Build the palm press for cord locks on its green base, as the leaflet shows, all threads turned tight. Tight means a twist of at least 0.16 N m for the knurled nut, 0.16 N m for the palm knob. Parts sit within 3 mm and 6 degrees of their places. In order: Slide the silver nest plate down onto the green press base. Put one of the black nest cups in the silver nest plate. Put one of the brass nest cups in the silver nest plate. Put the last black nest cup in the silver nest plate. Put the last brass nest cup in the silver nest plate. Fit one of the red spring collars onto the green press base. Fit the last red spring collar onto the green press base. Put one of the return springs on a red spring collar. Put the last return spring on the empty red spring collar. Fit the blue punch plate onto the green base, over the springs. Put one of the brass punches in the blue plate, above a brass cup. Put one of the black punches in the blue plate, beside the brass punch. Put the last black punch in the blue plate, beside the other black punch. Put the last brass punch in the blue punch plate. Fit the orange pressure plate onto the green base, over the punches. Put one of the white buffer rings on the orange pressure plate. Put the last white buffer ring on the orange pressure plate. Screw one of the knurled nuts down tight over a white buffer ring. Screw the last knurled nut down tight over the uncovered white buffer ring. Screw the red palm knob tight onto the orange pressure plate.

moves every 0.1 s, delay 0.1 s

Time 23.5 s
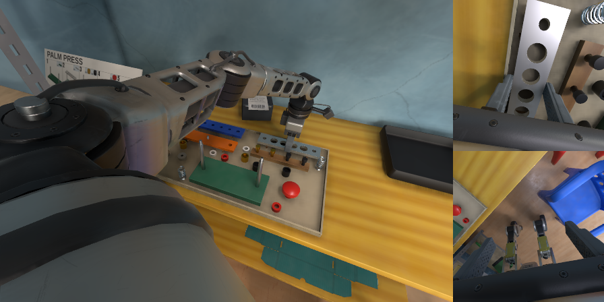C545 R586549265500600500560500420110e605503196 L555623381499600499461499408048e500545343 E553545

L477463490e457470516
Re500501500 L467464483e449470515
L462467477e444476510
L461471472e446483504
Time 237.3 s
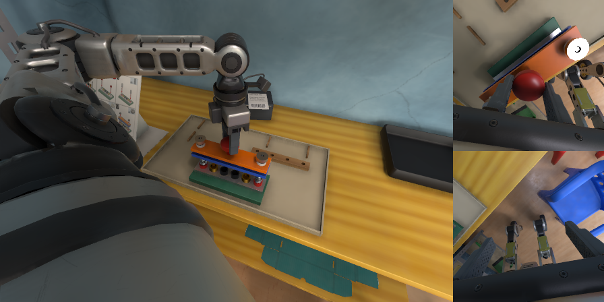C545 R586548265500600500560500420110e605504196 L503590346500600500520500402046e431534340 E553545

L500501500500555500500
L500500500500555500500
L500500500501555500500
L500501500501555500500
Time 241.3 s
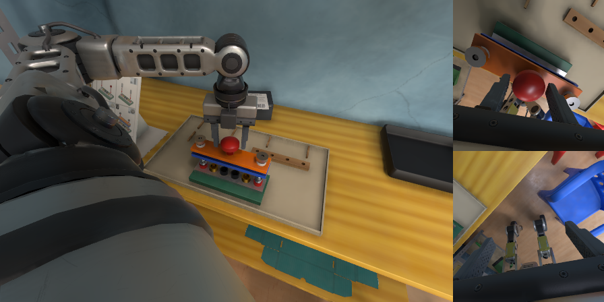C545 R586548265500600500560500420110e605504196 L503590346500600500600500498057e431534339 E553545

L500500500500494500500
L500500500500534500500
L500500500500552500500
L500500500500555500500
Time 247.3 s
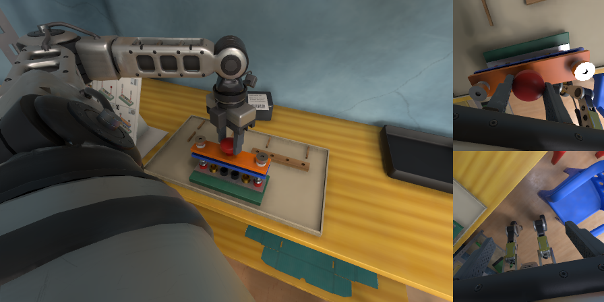C545 R586549265500600500560500420110e606504196 L503591346500600500558500419046e431535339 E553545

L500500500500556501500
L500500500500556501500
L500500500501555500500
L500500500501555500500
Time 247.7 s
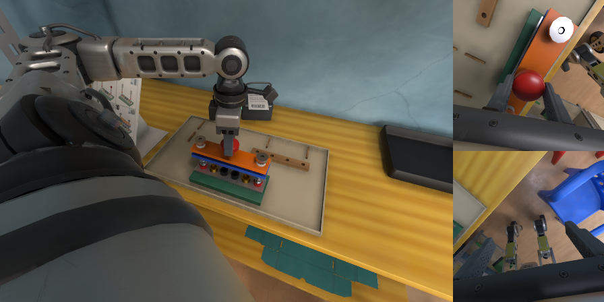C545 R586549265500600500560500420110e606504196 L503591346500600500478500402046e431535339 E553545

L500500500500555500500
L500500500500555500500
L500500500501555500500
L500500500501555500500
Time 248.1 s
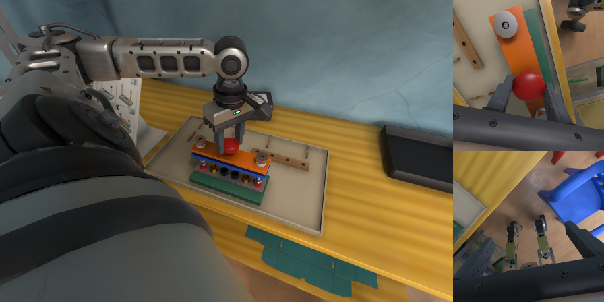C545 R586549265500600500560500420110e605504196 L503591346500600500413500451046e431535339 E553545

L500500500500555500500
L500500500500556500500
L500500500500556500500
L500500500500555500500
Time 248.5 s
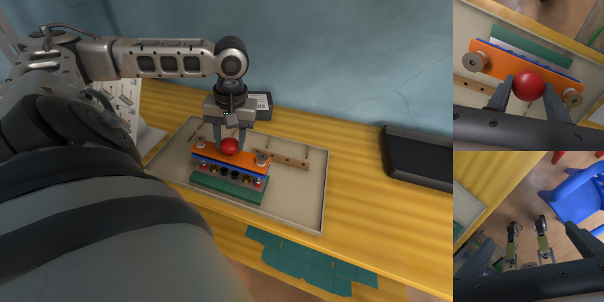C545 R586549265500600500560500420110e605504196 L503591346500600500405500532046e431535339 E553545

L501500500500551500500
L500500500500532500500
hold
L500500500500502499500
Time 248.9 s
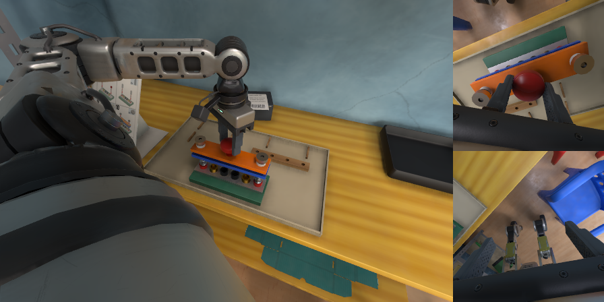C545 R586549265500600500560500420110e606504196 L503591346500600500447499585046e431535339 E553545

hold
hold
L500500500500478500511
L500500500499456500500
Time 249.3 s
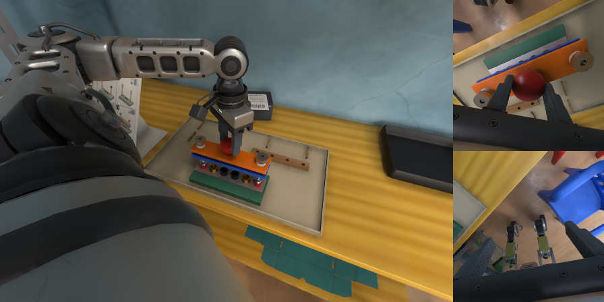C545 R586549265500600500560500420110e606504196 L503591346500600501448500586046e431535339 E553545

L500500500499449499500
L500500500500448499500
L500500500500448500500
L501500500500448500500
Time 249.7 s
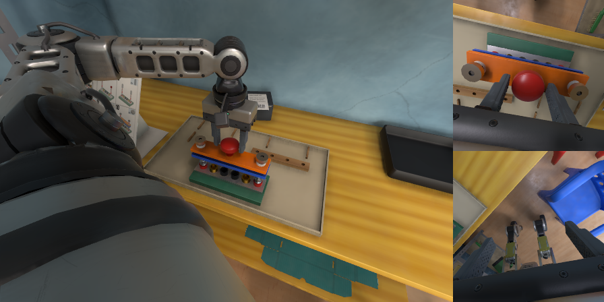C545 R586549265500600500560500420110e606504196 L503591346500600500405500530057e431535339 E553545

L501500500500448500500
L500500500500449500500
L499500500500449500500
L500500500500448500500
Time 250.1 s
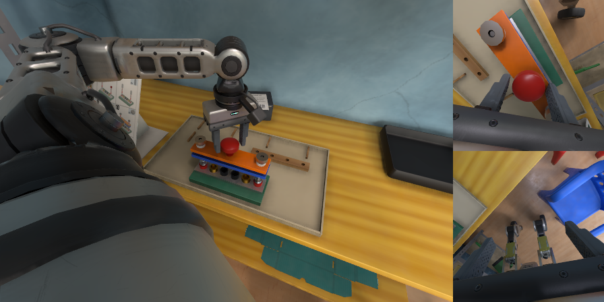C545 R586549265500600500560500420110e606504196 L503591346500600501411500454057e431535339 E553545

L500500500499448499500
L500500500499448499500
L500500500500448500500
L500500500500448500500
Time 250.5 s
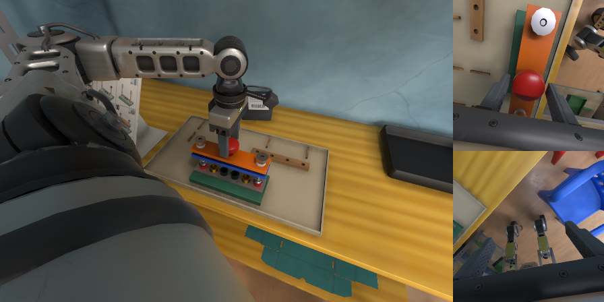C545 R586549265500600500560500420110e606504196 L503591346500600500470500405057e431535339 E553545

L500500500500449500500
L500500500499449500500
L500500500499448500500
L500500500500448500500
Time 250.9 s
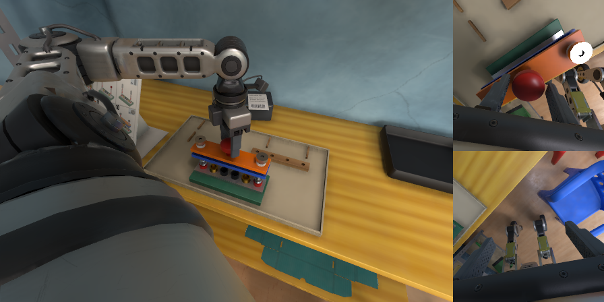C545 R586549265500600500560500420110e606504196 L503591346500600500546500411057e431535339 E553545

L500500500500448500500
L500500500500448499500
L500500500500448499500
L500500500500449500500
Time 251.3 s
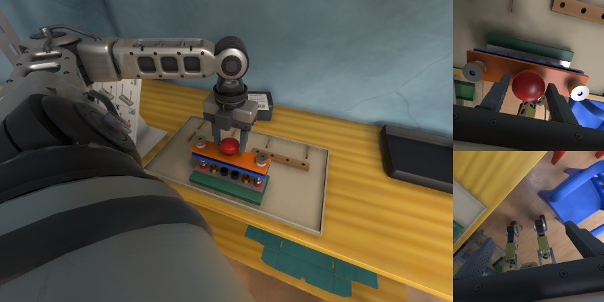C545 R586549265500600500560500420110e606504196 L503591346500600500595500470057e431535339 E553545

L500500500500449500500
L500500500500455500479
L500500500500492500500
L500500500500531500500
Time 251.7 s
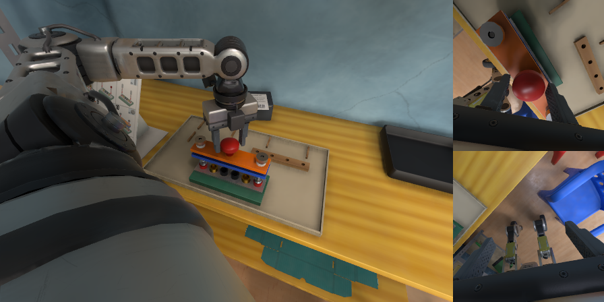C545 R586549265500600500560500420110e606504196 L503591346500600501591500542047e431535339 E553545

L500500500500549500500
L500500500500552500500
L500500500500553500500
L500500500500553500500
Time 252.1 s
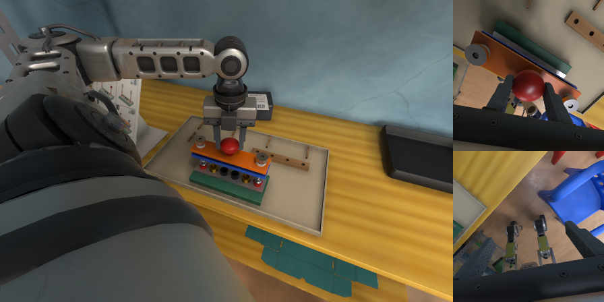C545 R586549265500600500560500420110e606504196 L503591346500600500599500483046e431535339 E553545

L500500500500552501500
L500500500500552501500
L500500500500552500500
L500500500501552500500
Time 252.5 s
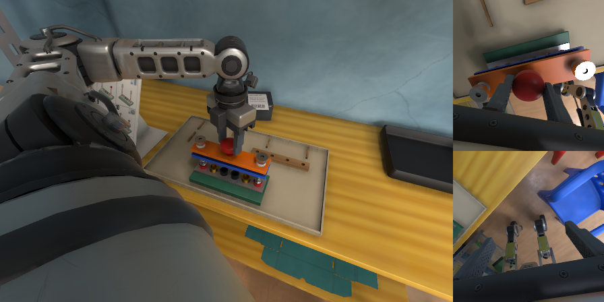C545 R586549265500600500560500420110e606504196 L503591346500600500557500418046e431536339 E553545

L500500500501553500500
L500500500500553500500
L500500500500552501500
L500500500501552500500
